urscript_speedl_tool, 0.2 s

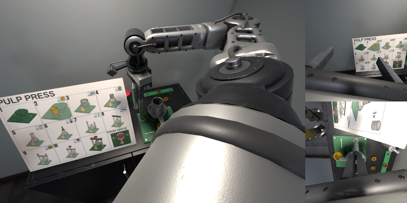R -50 357 370, 0 100 0, -53 0 85, 7. L -404 131 3, -26 39 89, 94 30 14, 110. Base. Head -57 47. Camera 554, 0 73 68, 100 0 0

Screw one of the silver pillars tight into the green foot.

speedl(in_tool([0.002, 0.001, 0.001, 0.00, 0.00, 2.03]), a=5) # right
rq_move(255) # right
speedl(in_tool([0.000, 0.000, 0.000, 0.00, 0.00, 0.00]), a=5) # left
rq_move(0) # left
set_base([0.000, 0.000, 0.00])
set_head([0.00, 0.00])
